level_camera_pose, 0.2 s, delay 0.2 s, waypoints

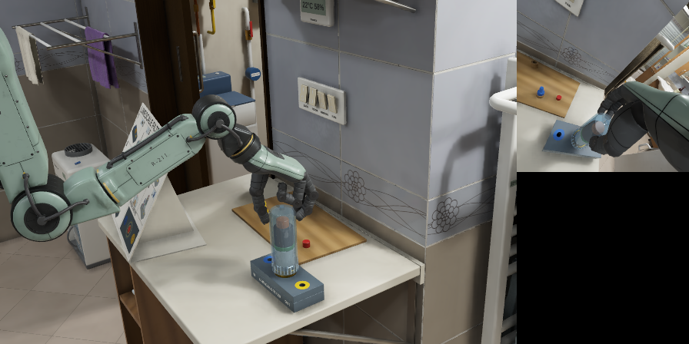R 9 572 1118, 0 100 1, 97 0 25, 48, tips 20 21 149, 31 88 150, 8 89 149, -13 52 67. Base. Camera 753, -3 39 92, 100 7 0
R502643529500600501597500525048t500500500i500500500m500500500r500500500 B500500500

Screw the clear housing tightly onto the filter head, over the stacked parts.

R503643529500600500596500471034t501518497i499493499m500490498 B501500500
